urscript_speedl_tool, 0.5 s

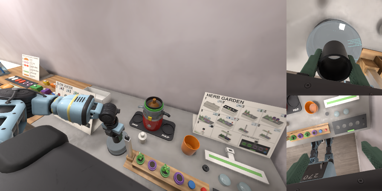R 352 77 82, 0 100 0, 92 0 -40, 110. L -160 546 303, 1 100 0, 92 -1 -39, 52. Base. Head 23 38. Camera 1423, 0 61 79, 100 0 0

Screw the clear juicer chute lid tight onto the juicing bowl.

speedl(in_tool([0.000, 0.000, 0.000, 0.00, 0.00, 0.00]), a=5) # right
rq_move(0) # right
speedl(in_tool([0.027, -0.014, -0.084, 0.00, 0.00, -0.07]), a=5) # left
rq_move(158) # left
set_base([0.000, 0.000, 0.000])
set_head([0.00, 0.00])
